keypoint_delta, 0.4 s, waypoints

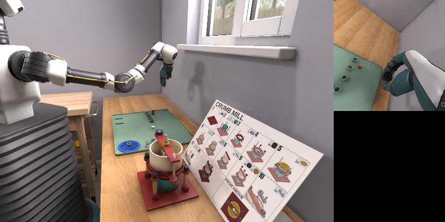R -19 247 1126, 0 100 0, -19 0 98, 21, tips 15 28 124, 24 64 126, 7 65 125, -10 42 56, -22 42 51. Base. Camera 490, 0 36 93, 100 -1 0

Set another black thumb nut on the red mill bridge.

R500500500497499515503500485t502514496i499493498m500493497r499500501l500500500 B499498458
